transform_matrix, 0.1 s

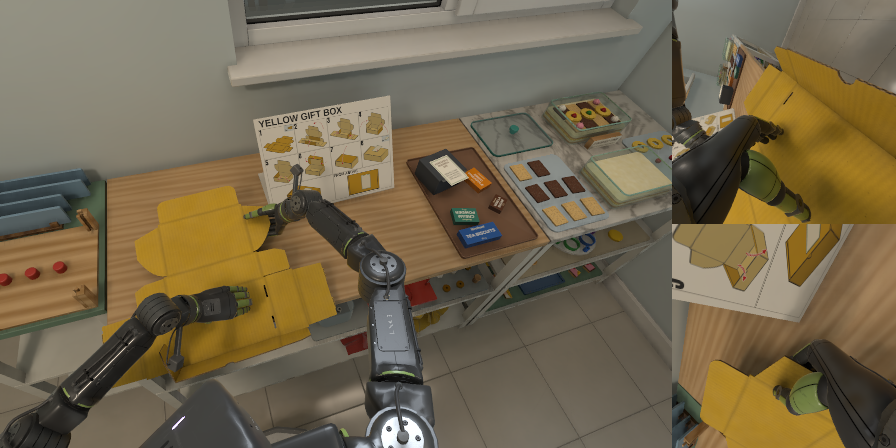R 707 -113 83, 30 91 -27, 25 -35 -90, 0, tips 16 41 123, 22 53 125, 4 52 124, -12 50 122, -27 52 109. L 467 4 50, 43 0 -90, 11 99 5, 96, tips 15 13 123, 21 -105 124, 4 -107 125, -13 -106 122, -28 -104 102. Base. Camera 41 -79 980, 53 -24 -82, -32 -95 7
right matrix: 0.919 0.251 0.303 0.707 -0.206 -0.348 0.914 -0.113 0.335 -0.903 -0.268 0.083; gripper: 0.000; thumb: 0.016 0.041 0.123; index: 0.022 0.053 0.125; middle: 0.004 0.052 0.124; ring: -0.012 0.050 0.122; little: -0.027 0.052 0.109
left matrix: -0.897 0.112 0.428 0.467 0.122 0.993 -0.005 0.004 -0.425 0.048 -0.904 0.050; gripper: 0.096; thumb: 0.015 0.013 0.123; index: 0.021 -0.105 0.124; middle: 0.004 -0.107 0.125; ring: -0.013 -0.106 0.122; little: -0.028 -0.104 0.102
base: 0.000 0.000 0.000

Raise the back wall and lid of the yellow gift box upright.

right matrix: 0.911 0.268 0.312 0.705 -0.212 -0.345 0.914 -0.112 0.353 -0.899 -0.258 0.084; thumb: 0.015 0.062 0.114; index: 0.020 0.039 0.119; middle: 0.004 0.049 0.122; ring: -0.012 0.047 0.120; little: -0.026 0.051 0.109
left matrix: -0.911 0.114 0.395 0.468 0.121 0.993 -0.007 0.003 -0.393 0.042 -0.919 0.045; index: 0.021 -0.106 0.124
